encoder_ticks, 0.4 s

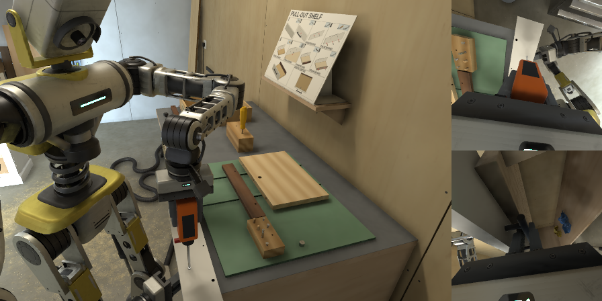R joints 43 35 -115 77 52 51 87, 353 -27 790, 36 93 -1, -1 -1 -100, 11. L joints 87 7 -88 97 87 -92 39, 366 -46 1001, -1 1 -100, -78 -63 0, 42. Torso joints 465. Base. Camera 615 -460 1431, -32 82 -48, 93 37 2
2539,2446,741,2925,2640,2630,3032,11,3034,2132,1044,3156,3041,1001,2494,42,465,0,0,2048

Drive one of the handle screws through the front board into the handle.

2541,2449,742,2931,2638,2633,3029,0,3026,2135,1037,3161,3031,1011,2495,32,466,0,0,2048
